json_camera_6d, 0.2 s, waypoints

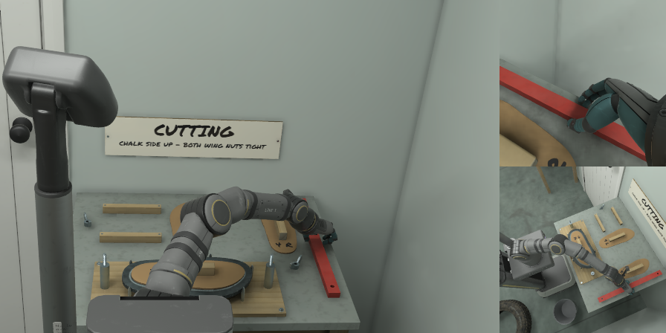R 179 194 1927, -15 53 83, 99 2 16, 36, tips 13 15 105, 17 64 105, 3 63 105. Base. Camera 1095, 9 -87 -48
{"arm": {"position": [0.179, 0.194, 1.927], "rotation": [-0.064, -0.847, 0.528, 0.987, 0.024, 0.158], "gripper": 0.036, "thumb": [0.013, 0.015, 0.105], "index": [0.017, 0.064, 0.105], "middle": [0.003, 0.063, 0.105]}, "base": [0.000, 0.000, 0.000]}

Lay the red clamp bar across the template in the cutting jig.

{"arm": {"position": [0.178, 0.200, 1.931], "rotation": [-0.065, -0.847, 0.527, 0.987, 0.023, 0.157], "gripper": 0.029, "thumb": [0.013, 0.019, 0.105], "index": [0.017, 0.061, 0.105], "middle": [0.003, 0.060, 0.105]}, "base": [0.000, 0.000, 0.000]}
